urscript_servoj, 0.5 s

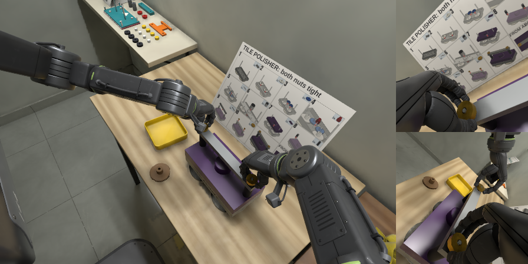R joints 57 36 -85 77 101 -47 -62, 497 -97 169, 0 0 -100, 3 100 0, 27, tips 13 20 105, 20 59 105, 5 59 105, -8 34 55, -18 33 50. L joints 32 30 -62 99 6 -77 73, 506 115 168, 0 0 -100, -98 -22 0, 25, tips 13 -19 105, 20 -57 106, 5 -57 106, -8 -34 55, -17 -33 50. Torso joints 941. Base. Camera 213 -239 724, 38 49 -79, 80 -60 0
servoj([0.9908, 0.6232, -1.4866, 1.3516, 1.7551, -0.8191, -1.0874]) # right
rq_move(170) # right
set_thumb([0.013, 0.020, 0.105]) # right
set_index([0.020, 0.059, 0.105]) # right
set_middle([0.005, 0.059, 0.105]) # right
set_ring([-0.008, 0.034, 0.055]) # right
set_little([-0.018, 0.033, 0.050]) # right
servoj([0.5535, 0.5157, -1.0825, 1.7245, 0.1033, -1.3421, 1.2825]) # left
rq_move(175) # left
set_thumb([0.013, -0.019, 0.105]) # left
set_index([0.020, -0.057, 0.106]) # left
set_middle([0.005, -0.057, 0.106]) # left
set_ring([-0.008, -0.034, 0.055]) # left
set_little([-0.017, -0.033, 0.050]) # left
set_torso([0.941])
set_base([0.000, 0.000, 0.0000])

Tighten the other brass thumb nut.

servoj([0.9905, 0.6223, -1.4861, 1.3502, 1.7556, -0.8191, -1.0885]) # right
rq_move(235) # right
set_thumb([0.016, 0.052, 0.092]) # right
set_index([0.018, 0.041, 0.100]) # right
set_middle([0.005, 0.042, 0.098]) # right
set_ring([-0.008, 0.033, 0.051]) # right
set_little([-0.017, 0.033, 0.046]) # right
servoj([0.6010, 0.6324, -1.1379, 1.7429, 0.2813, -1.0582, 0.9638]) # left
rq_move(236) # left
set_thumb([0.019, -0.066, 0.077]) # left
set_index([0.017, -0.033, 0.095]) # left
set_middle([0.004, -0.033, 0.093]) # left
set_ring([-0.009, -0.034, 0.051]) # left
set_little([-0.017, -0.033, 0.046]) # left
set_base([0.000, 0.000, -0.0001])
